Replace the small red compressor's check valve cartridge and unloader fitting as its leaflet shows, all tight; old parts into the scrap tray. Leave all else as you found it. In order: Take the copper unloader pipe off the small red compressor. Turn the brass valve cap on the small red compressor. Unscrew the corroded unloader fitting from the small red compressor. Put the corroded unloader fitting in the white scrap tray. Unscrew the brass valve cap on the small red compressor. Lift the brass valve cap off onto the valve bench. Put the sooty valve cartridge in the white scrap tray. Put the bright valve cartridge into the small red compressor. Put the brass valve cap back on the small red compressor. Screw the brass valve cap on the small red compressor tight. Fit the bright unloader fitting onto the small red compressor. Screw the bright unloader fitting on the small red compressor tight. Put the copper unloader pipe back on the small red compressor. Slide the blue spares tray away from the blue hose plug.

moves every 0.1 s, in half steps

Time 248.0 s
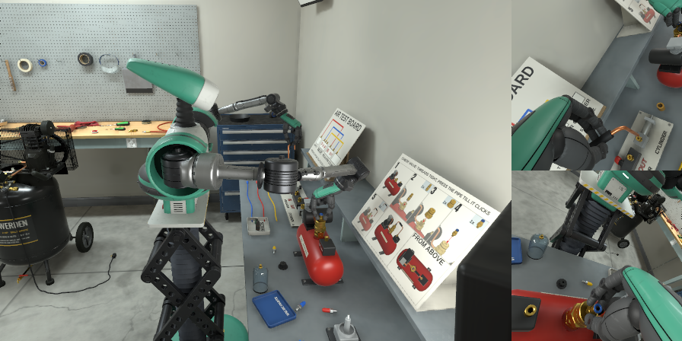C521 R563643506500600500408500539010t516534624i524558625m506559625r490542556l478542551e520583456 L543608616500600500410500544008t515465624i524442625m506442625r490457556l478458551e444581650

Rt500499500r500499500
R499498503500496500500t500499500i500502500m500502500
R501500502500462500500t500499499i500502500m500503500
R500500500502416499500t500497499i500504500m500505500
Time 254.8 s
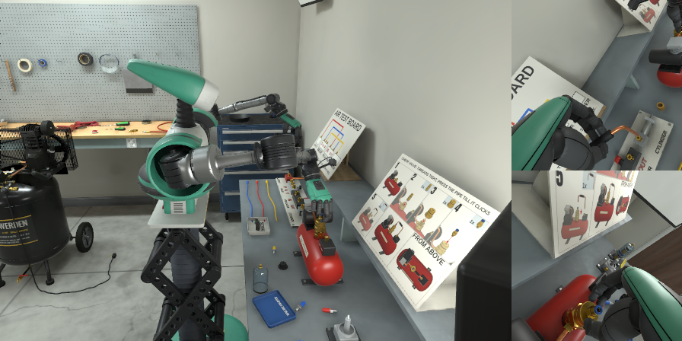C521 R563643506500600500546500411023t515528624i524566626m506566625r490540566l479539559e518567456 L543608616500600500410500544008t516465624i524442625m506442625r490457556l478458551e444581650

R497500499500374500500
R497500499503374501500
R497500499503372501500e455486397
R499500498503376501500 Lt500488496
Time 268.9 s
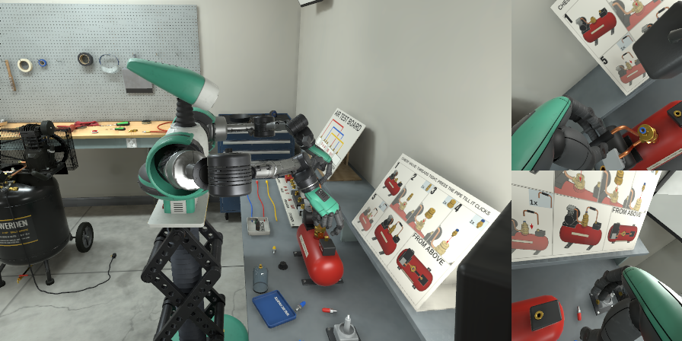C521 R558630465503598517579508440048t515516625i524579625m507578625r490540566l479539560e485565406 L559615517490600501401491494008t516465624i524442625m506442625r490457556l478458551e511583594

R476512414548452485500 L516516396t500488496e514498406
R477512411551454486500 L514520415e508500415
R480512412549456487500 L511528438
R486508421543462487500e410550495 L509534461497500499500
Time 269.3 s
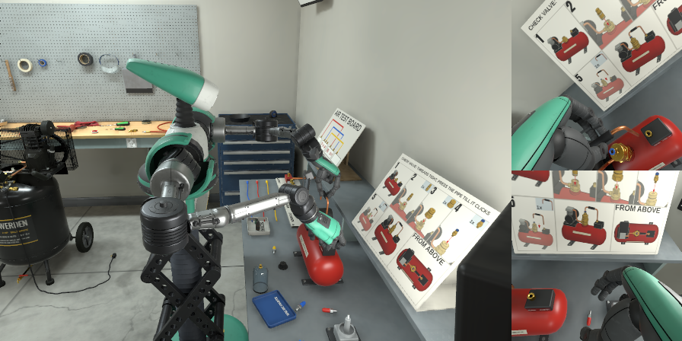C521 R553632449500587549595514474048t515516625i524579625m507578625r490540566l479539560e453587393 L562619499491600501401491494008t515465624i524442625m506442625r490457556l478458551e513583576

R489510437534470489500e445528501 L505542482
R494506457523480492500 L503538497
R497500475515488493500 L501530502
L501522502
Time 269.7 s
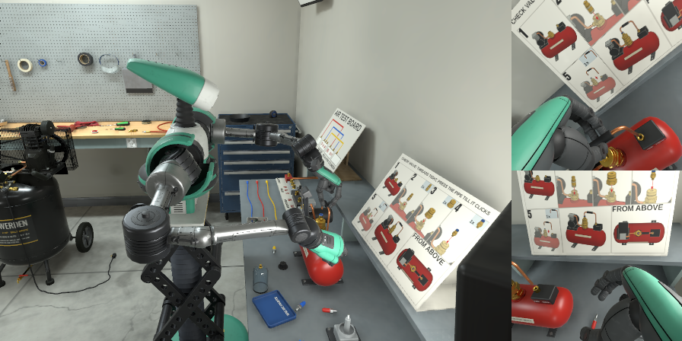C521 R551633440497577563599511492048t515516625i524579625m507578625r490540566l479539560e446591393 L563627496491600500401491494008t515465624i524442625m506442625r490457556l478458551e513587575

R498500496502498499500 L498514501
hold
hold
hold
L500502500
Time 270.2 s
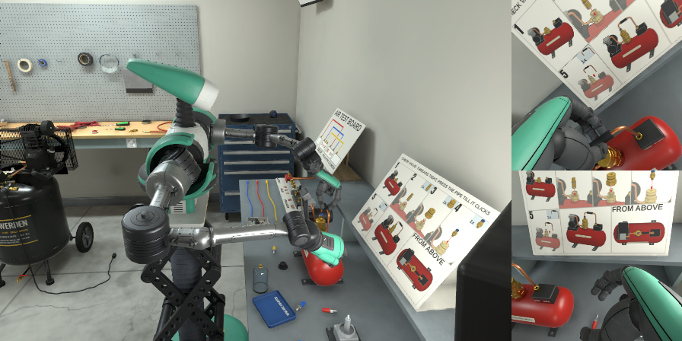C521 R551634439496577564599511493048t515516625i524579625m507578625r490540566l479539560e446591393 L563629496491600500401491494008t515465624i524442625m506442625r490457556l478458551e513588575

L498504501501500497500
L496508502
L496510502
L498512501499498498500
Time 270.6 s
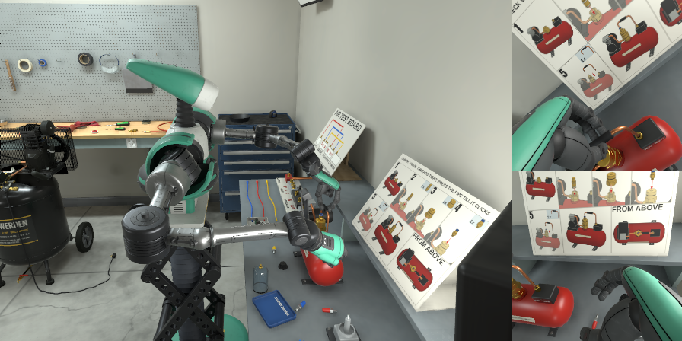C521 R551634439496577564599511493048t515516625i524579625m507578625r490540566l479539560e446591393 L562630496492600501400492494008t515465624i524442625m506442625r490457556l478458551e513589575

L500510500
L500510500500500500500
L500510500
L498510501
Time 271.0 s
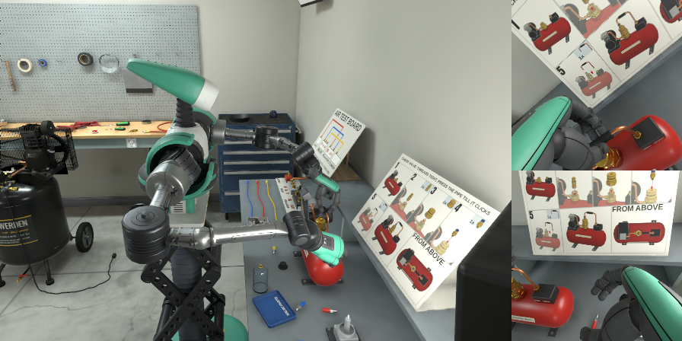C521 R551634440496577564599511493048t515516625i524579625m507578625r490540566l479539560e446591393 L562632496493600500400493494008t515465624i524442625m506442625r490457556l478458551e512590575

L500506500
hold
L500500500
hold
hold
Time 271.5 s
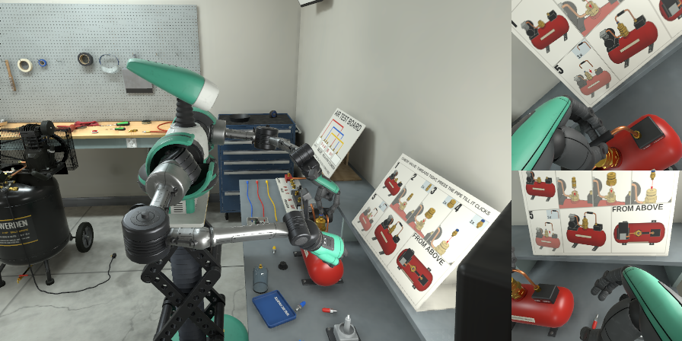C521 R551634440496577564599511493048t515516625i524579625m507578625r490540566l479539560e446591393 L562633496493600500400493494008t515465624i524442625m506442625r490457556l478458551e512590575

hold
Lt500494498i500503499m500503499
Lt499500500i500501500m500501500
Lt500501500i500499500m500499500
Lt500501500i500498500m500498500
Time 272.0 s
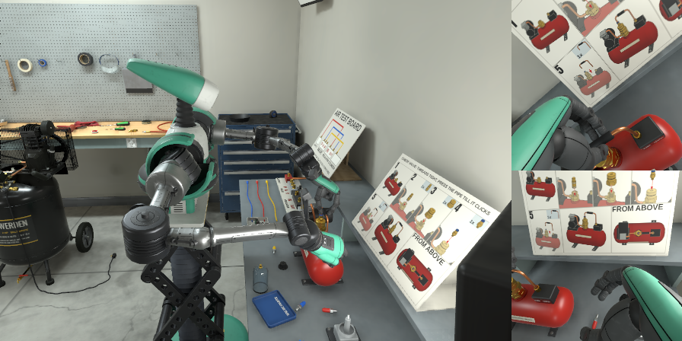C521 R551634440496577564599511493048t515516625i524579625m507578625r490540566l479539560e446591393 L562633496493600500400493494011t515467624i524441625m506441625r490457556l478458551e512590575

Lt500501500i500497500m500497500
Lt500502500i500497500m500497500
Li500497500m500497500r500500501l500500501
Lr500502504l500502503
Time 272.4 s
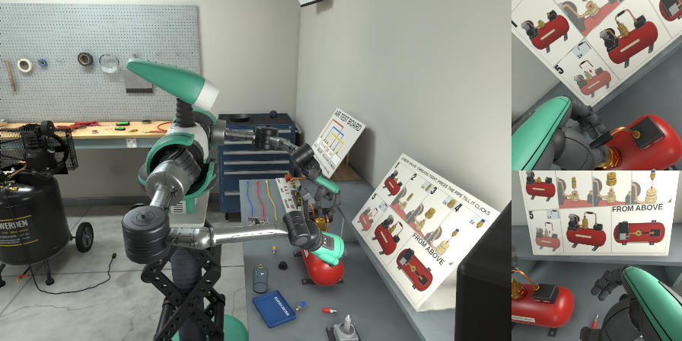C521 R551634440496577564599511493048t515516625i524579625m507578625r490540566l479539560e446591393 L562633496493600500400493494016t515469624i524438625m506438625r490457556l478458551e512590575

Li500498500m500498500r500501503l501502505
Lt500501500r500502506l501503504
Lr500500504l501501504
Lr500500504l501501504
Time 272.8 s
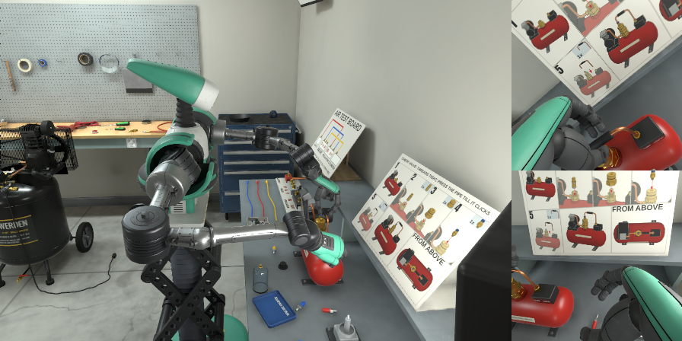C521 R551634440496577564599511493048t515516625i524579625m507578625r490540566l479539560e446591393 L562633496493600500400493494019t515470624i524436625m506436625r490459563l478461557e512590575

L499498498501500497500r500500502l500500503
L500496491499498494500r500500502l500500502
L500492487500498491500
L500492485500498491500r500501501
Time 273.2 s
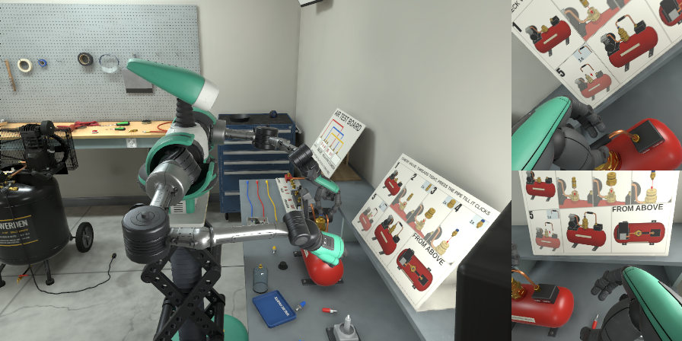C521 R551634440496577564599511493048t515516625i524579625m507578625r490540566l479539560e446591393 L563632495497600501400497493019t515470624i524436625m506436625r490459565l478461559e512590574

L499494487500500491500r500501501
L499498494500500496500
hold
hold
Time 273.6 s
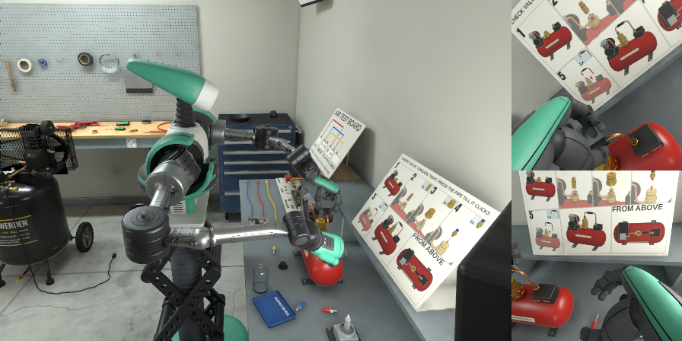C521 R551634439496577564599511493048t515516625i524579625m507578625r490540566l479539560e446591393 L563632493500600501400500492019t515470624i524436625m506436625r490460566l478461559e512589573

Lt500496501i500505500m500505500
hold
Lt500496500i500505500m500505500
Lt500494500i500506500m500506500
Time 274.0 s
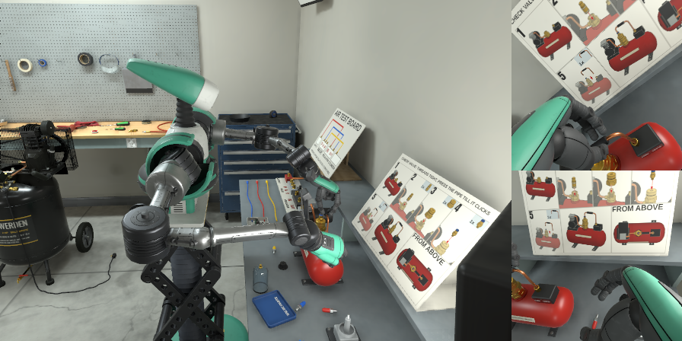C521 R551634439496577564599511493048t515516625i524579625m507578625r490540566l479539560e446591393 L563632493500600501400500492010t515466625i524441626m506441626r490460566l478461559e512589573

Lt500494500i500505500m500505500
Lt500499500i499506500m500506500
Lt501492497i499504498m500503498
Lt501489496i499505498m500505497r500500499l501500499
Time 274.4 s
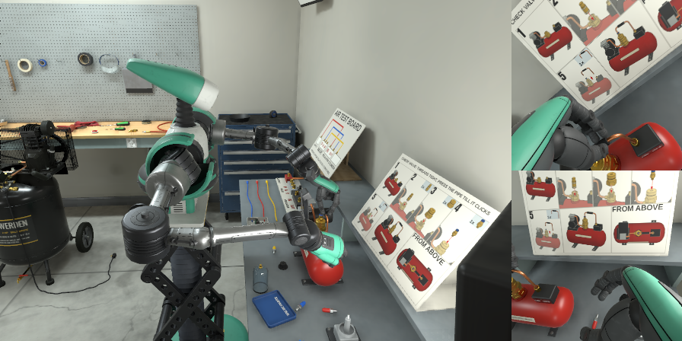C521 R551634440496577564599511493048t515516625i524579625m507578625r490540566l479539560e446591393 L563632493500600501400500492005t515465625i524445626m506445626r490460566l478461559e512589573

Lt501487497r500500498l501500498
Lt501489497i499505499
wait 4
L500502500
L500504500
L499508498
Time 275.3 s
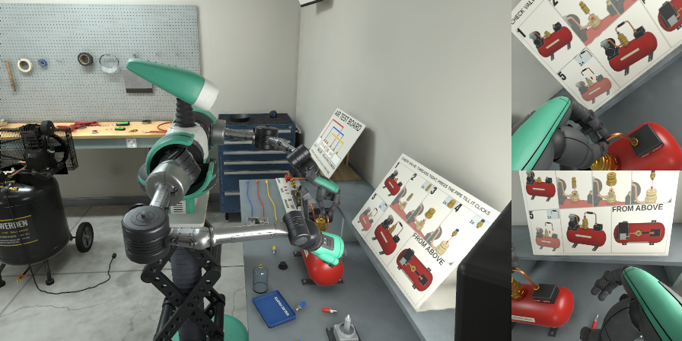C521 R551634440496577564599511493048t515516625i524579625m507578625r490540566l479539560e446591393 L563632493500600501400500492004t515464625i524445626m507445625r490460564l479461558e512589573

L501510497
L501510497
hold
L499510498
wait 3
L499512498
hold
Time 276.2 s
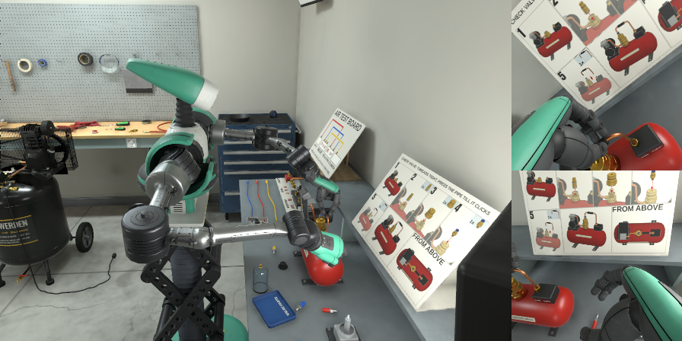C521 R551633440496577564599511493048t515516625i524579625m507578625r490540566l479539560e446591393 L563632493500600500400500492004t514464625i524445626m507445625r490460564l479461558e512590573

L499514498e500498500
L499518498
L499520498
L499522498
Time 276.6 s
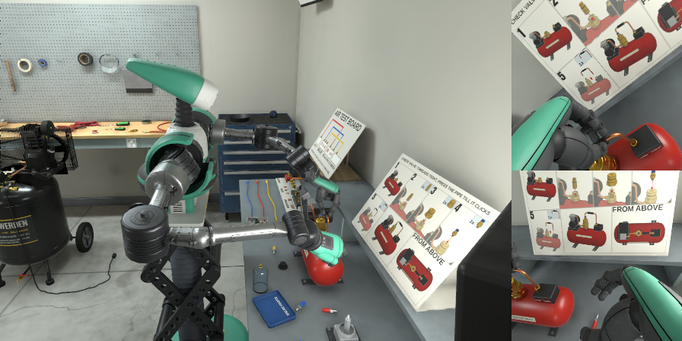C521 R551633440496577564599511493048t515516625i524579625m507578625r490540566l479539560e446591393 L563632493501600500400501492004t515464625i524444626m507445625r490460564l479461558e512589573

L500522500
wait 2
L500518500
L500514500
L499510503
L499504503
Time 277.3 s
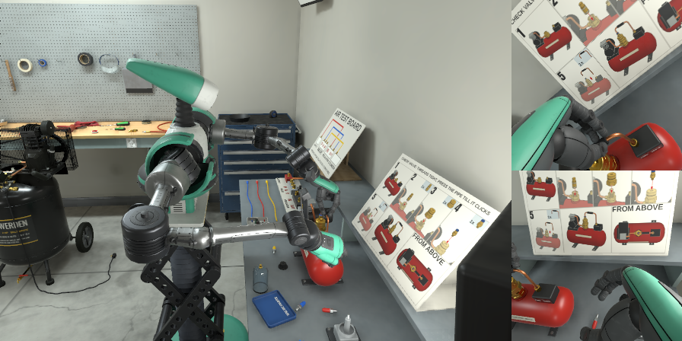C521 R551634440496577564599511493048t515516625i524579625m507578625r490540566l479539560e446591393 L563632493500600500400500492004t515464625i524444626m507445625r490460564l479461558e512589573

L499500503
L499498503t501493498i499505498m499504499
Lt500498500i500502500m500501500
Lt500501500i500499500m500499500
Lt500501500i500499500
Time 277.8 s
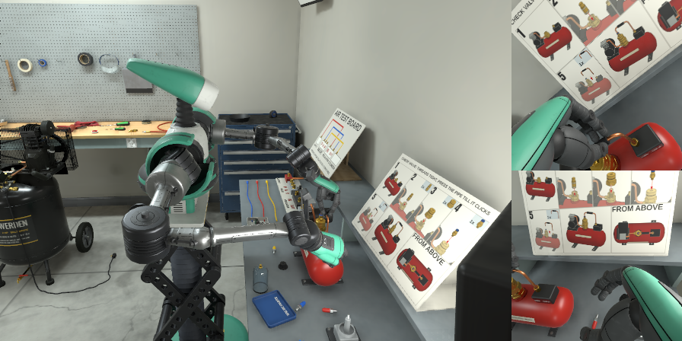C521 R551634439496577564599511493048t515516625i524579625m507578625r490540566l479539560e446591393 L563632493500600501400500493006t515465625i525443627m507444626r490460564l479461558e512589573

Lt500502499i499498499m500498499
Lt500503500i499497500m500497500
Lt500506500i500493500m500494500
Li500492500m500494500r500500501l500500501
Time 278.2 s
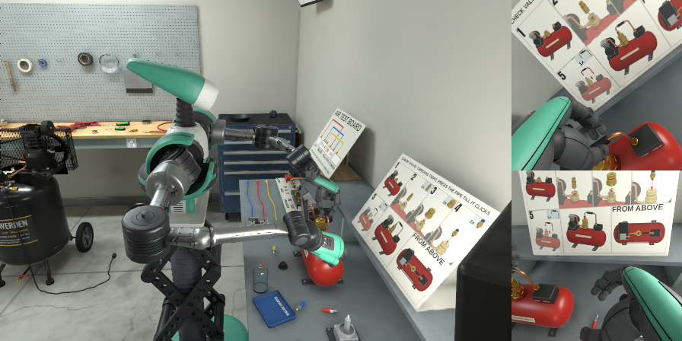C521 R551634440496577564599511493048t515516625i524579625m507578625r490540566l479539560e446591393 L563632493500600501400500492015t515469625i524438626m507439625r490460564l479461558e512589573

Li500495499r500500502l500500502
hold
hold
Li500501500
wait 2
L499500503
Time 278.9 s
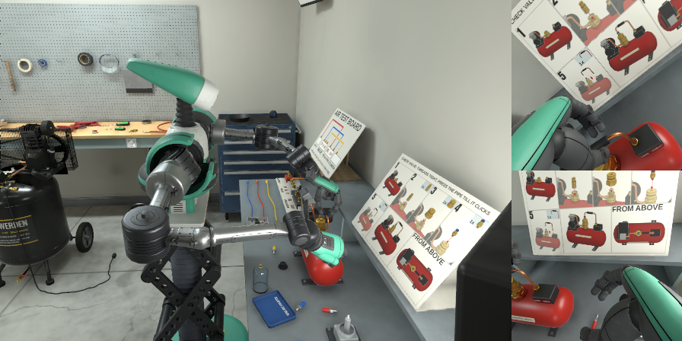C521 R551634440496577564599511493048t515516625i524579625m507578625r490540566l479539560e446591393 L563632493500600501400500492020t515471625i524436625m507436625r490460566l479461559e512589573

L498502505
L499506512
L498508514
L497508512
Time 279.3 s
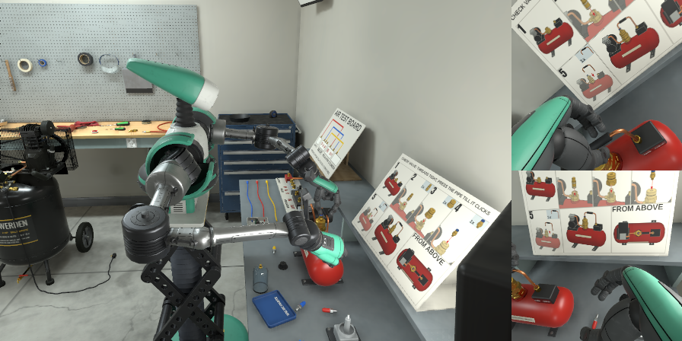C521 R551634440496577564599511493048t515516625i524579625m507578625r490540566l479539560e446591393 L562633495500600501400500493020t515471625i524436625m507436625r490460566l479461559e512589575

L497506508
hold
hold
Lt500496500i500503500m500502500
Lt500494500i500505500m500505500
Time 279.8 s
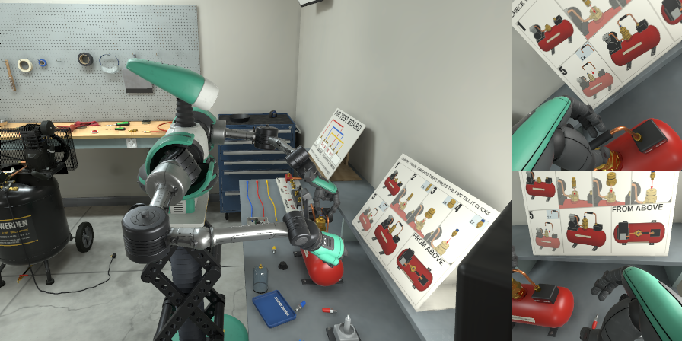C521 R551634439496577564599511493048t515516625i524579625m507578625r490540566l479539560e446591393 L562634496500600501400500492017t515469625i524437625m507437625r490460566l479461559e512590576

Lt500494500i500505500
Lt500494500i500505500m500505500
Lt500494500i499501500m499500500
L498498501t501491497i499505498m499504498l500500499
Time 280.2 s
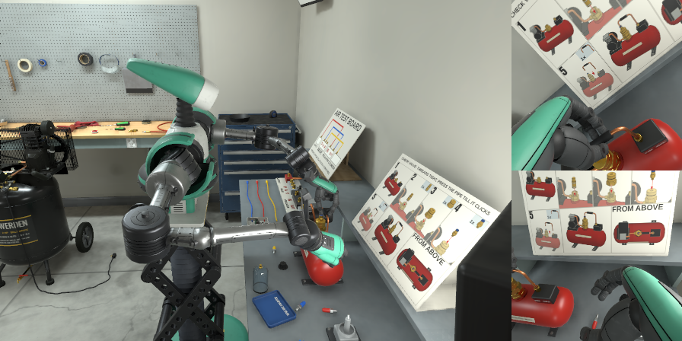C521 R551634440496577564599511493048t515516625i524579625m507578625r490540566l479539560e446591393 L562634496500600501400500492010t515465626i524440626m506440626r490460566l479461559e512590576

Lt502482492i498509496m499509495r500500497l500500498
Lt503475488i498514494m499513493l501500497
Lm499513494r500500497
Lt502476490i497513495r500500497l501499497
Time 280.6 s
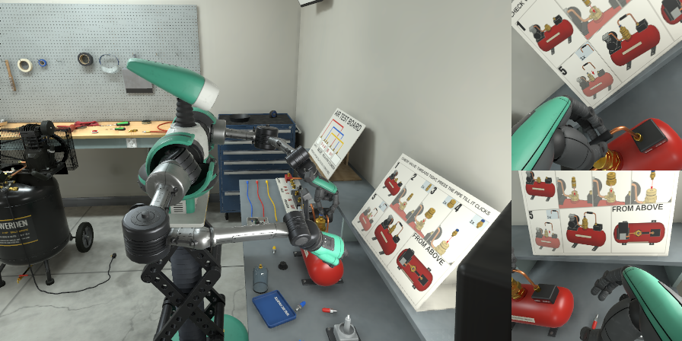C521 R551634439496577564599511493048t515516625i524579625m507578625r490540566l479539560e446591393 L562634496500600501400500492007t515463624i525441625m506441625r490460562l479461556e512590576

hold
Lr500500497l500500498
Lr500500497l500500498
L499498503
hold
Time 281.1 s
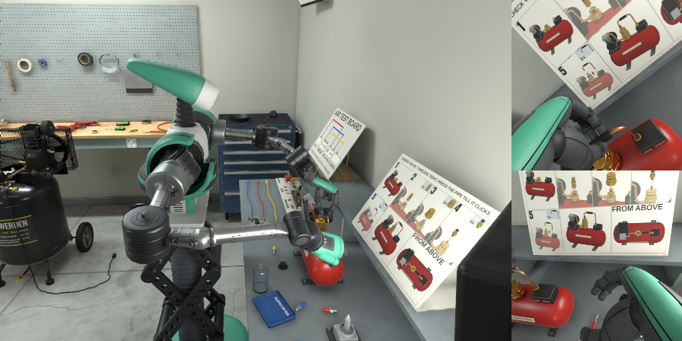C521 R551634439496577564599511493048t515516625i524579625m507578625r490540566l479539560e446591393 L562634496500600501400500493007t515463624i523441625m505441625r490460558l479460553e512590576

Lr500499498l500499498
L499496503
hold
Lr499499499l500499499
L499494503
hold
Lr500498500
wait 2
Lt501488496i499507498m500506498r500500499
Lt500501500i500501500m500501500r500501500
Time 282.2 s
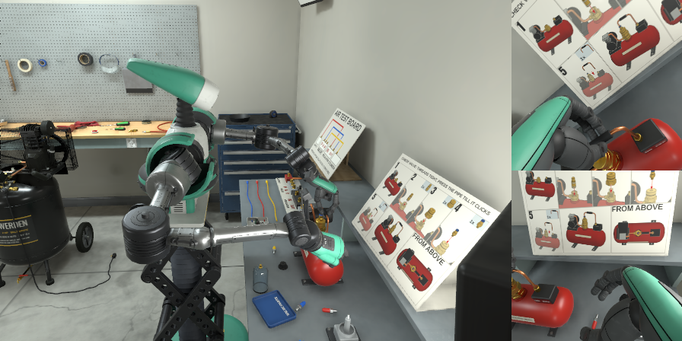C521 R551634439496577564599511493048t515516625i524579625m507578625r490540566l479539560e446591393 L562634496499600501400500493008t515464624i523441625m505441625r490457556l478458551e512590576

Li500499500m500499500
Lt500501500i500498500m500499500
Lt500501500i500498500m500498500
Lt500502500i500497500m500497500
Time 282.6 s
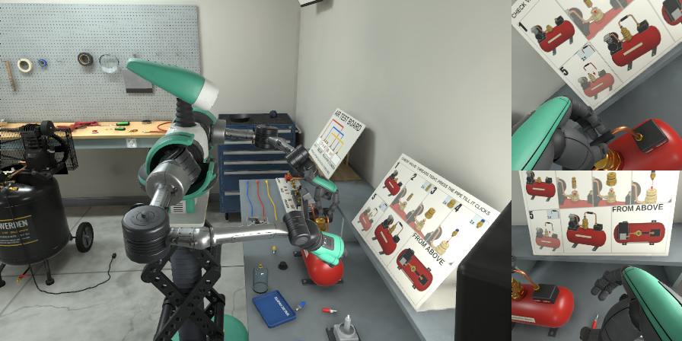C521 R551634440496577564599511493048t515516625i524579625m507578625r490540566l479539560e446591393 L562633496500600501400500492012t515466624i523439625m505439626r490458556l478458551e512590577

Lt500508500i500494500m500493500r500501502l501502502
Li500495500m500495500r500502506l501502505
Lm501497500l500501504
Ll500501503
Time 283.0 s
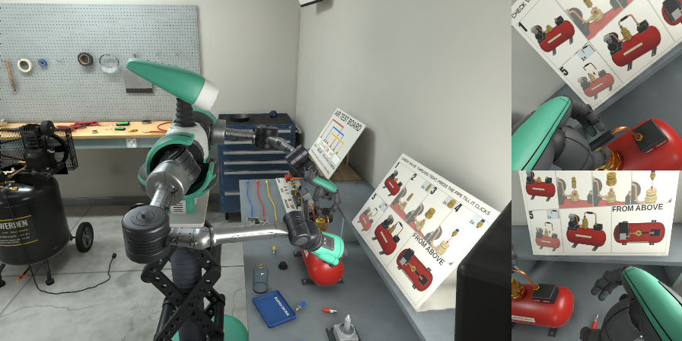C521 R551634440496577564599511493048t515516625i524579625m507578625r490540566l479539560e446591393 L562633496500600501400500492025t515473624i523433626m506433626r490460562l478460555e512590577

Lr500500502l500500502
Lr500500502
Lr500500502l500500502
Lr500500502
R496504502498498501500 Lr500500502l500500502
R489510500494494501500 L500500500r500500502
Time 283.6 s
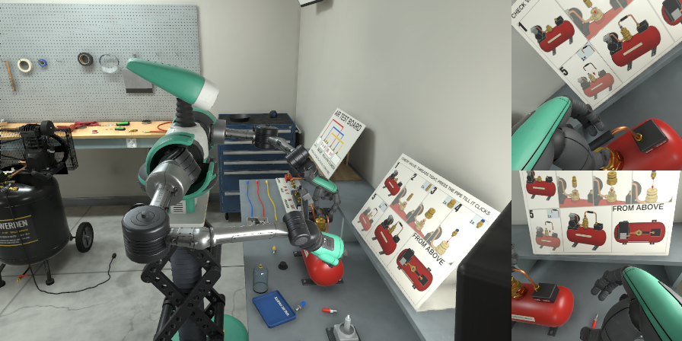C521 R551634440495577563599511493048t515516625i524579625m507578625r490540566l479539560e446591393 L562633496500600501400500492025t515473624i523433626m506433626r490460565l478461558e512590577

R478524501485488500500 L500496500t500505500i500495500m500494500l501500502
R466538502476480500500 L500488500t500511500i500489500m500489500
R452556502467472500500 L498476501m500490500
R440570503458466499500 L498464501
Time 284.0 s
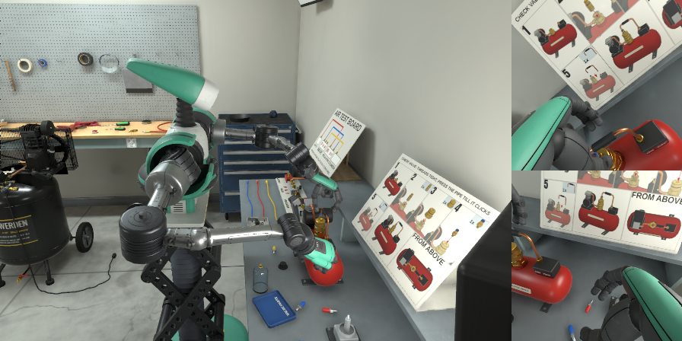C521 R543644439487588547599511506048t515516625i524579625m507578625r490540566l479539560e444591393 L562630496500600501400500493045t515483624i523423626m507423626r490460566l479461560e513589576

R430580505453462499500 L493454510
R426584507451460498500 L486450522
R428584506452462500500e487484500 L474452540e500478544
R432582505456464500500e495476498 L463460559e498480558
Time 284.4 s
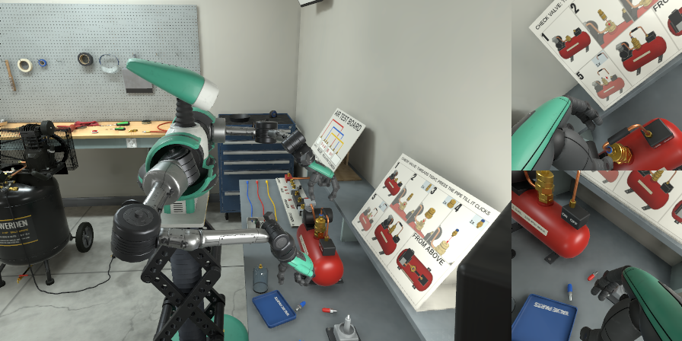C521 R528661438480598510595516528048t515516625i524579625m507578625r490540566l479539560e440590394 L558621502500600501400500493047t515484624i523422626m507422626r490460566l479461560e513585581

R436576505465470500500e501476497 L453466576
R440570503476480500500e499478498 L446472588
R445564501487488500500e497482499 L440476595
R452558500493494499500e498482496 L437478594
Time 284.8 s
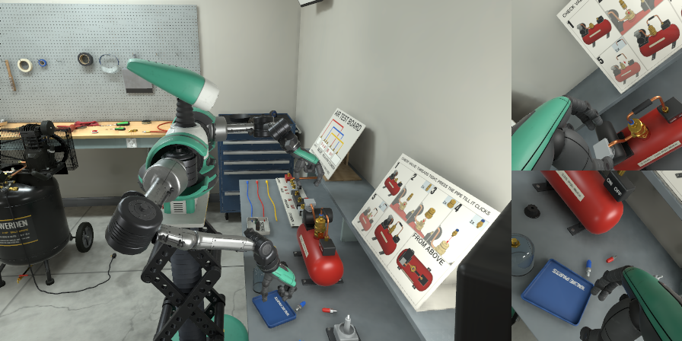C521 R517675438481598493590521538048t515516625i524579625m507578625r490540566l479539560e440586393 L547615519501600500400501492047t515484624i523422626m507422626r490460566l479461560e510584598

R457552498e501486497 L437480594
R464544499e504488498 L439480594e457484590
R472534497 L444480589e451470586
R479524498 L450482578
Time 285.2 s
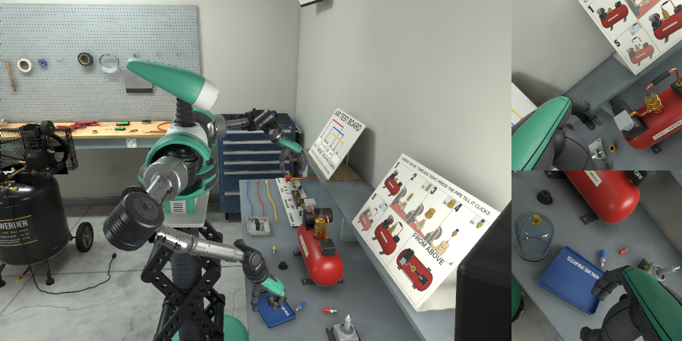C521 R510684437481598492590521538048t515516625i524579625m507578625r490540566l479539560e440583393 L535611537501600500400501492047t515484624i523422626m507422626r490460566l479461560e501581616

R488514499 L462486561
L473490543
L485494524
hold
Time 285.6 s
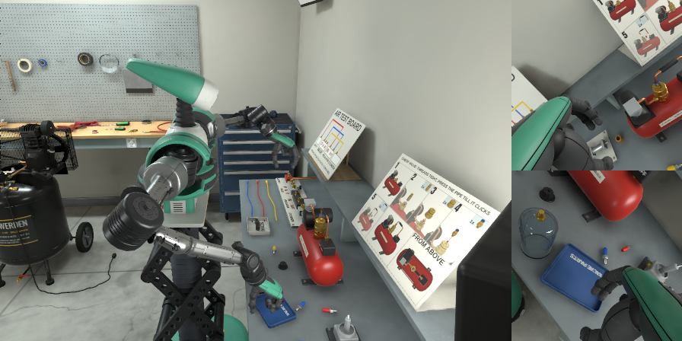C521 R509685437481598492590521538048t515516625i524579625m507578625r490540566l479539560e440583393 L530609545500600500400500492047t515484624i523422626m507422626r490460566l479461560e494580625

hold
hold
hold
R497506499
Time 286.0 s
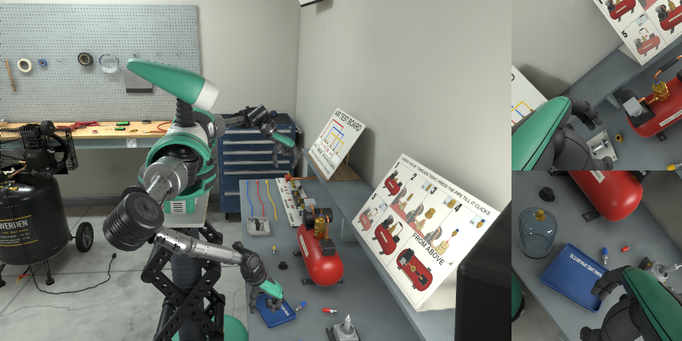C521 R509685437481598492590521538048t515516625i524579625m507578625r490540566l479539560e440583393 L530609545500600501400500492047t515484624i523422626m507422626r490460566l479461560e494580625

R497516497
R496526495
R498530495 L500500500
R498530496e525502497
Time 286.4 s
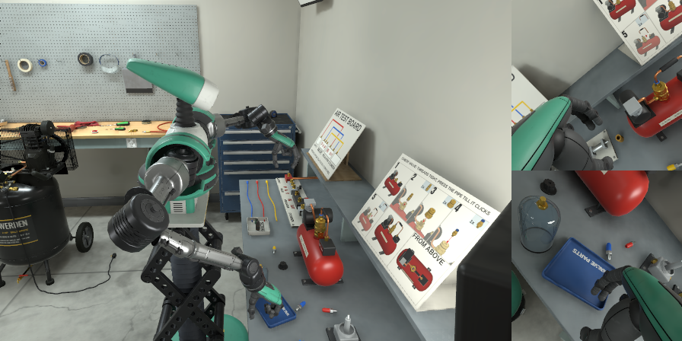C521 R508690436481598492590521538048t515516625i524579625m507578625r490540566l479539560e442584393 L530609545500600501400500492047t515484624i523422626m507422626r490460566l479461560e494580625

R499524498e524500496
R498516501e517498499
R497512499
R497504497
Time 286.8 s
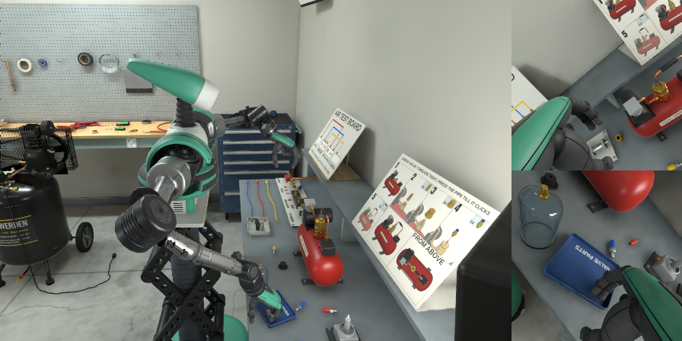C521 R508694436481598492590521538048t515516625i524579625m507578625r490540566l479539560e446584393 L530609545500600501400500492047t515484624i523422626m507422626r490460566l479461560e494580625

R491502495500502500500
R486500493500508500500
R482500490500512500500
R480500489500516500500
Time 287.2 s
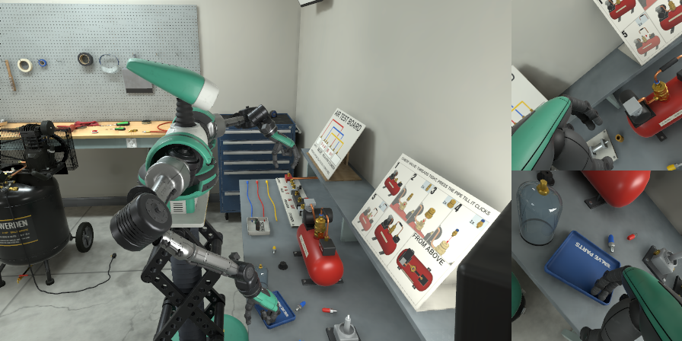C521 R505694434481598493592521532048t515516625i524579625m507578625r490540566l479539560e444584393 L530609545499600501400500492047t515484624i523422626m507422626r490460566l479461560e494580625

R480500489500518500500
R479500488500520500500m499501500
R481500487500520500500
R479498488500520500500
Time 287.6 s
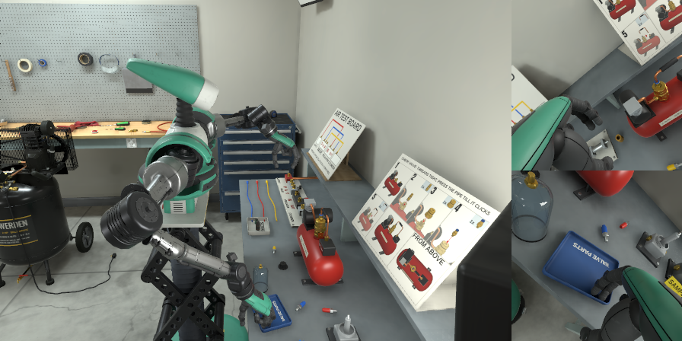C521 R501694432480598496596520519048t515515625i524579625m506579625r490540566l479539560e439583393 L530609545499600501400500492047t515484624i523422626m507422626r490460566l479461560e494580625

R481498491501518502500
R485500491500516500500m500499500
R489500494500512500500
R494500496
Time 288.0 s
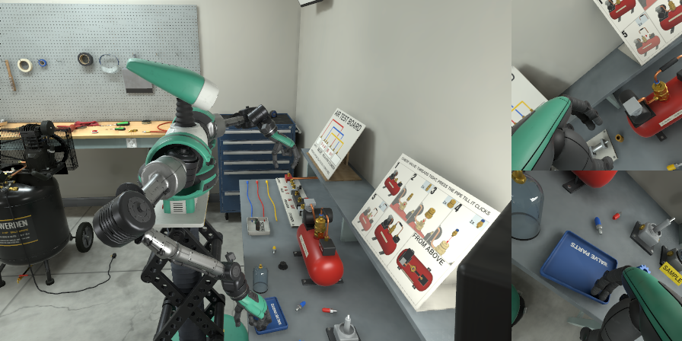C521 R498694431480598498597521509048t515515625i524579625m506578625r490540566l479539560e435582394 L530609545499600501400500492047t515484624i523422626m507422626r490460566l479461560e494580625

hold
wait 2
R500496500
R501492502
R503484503
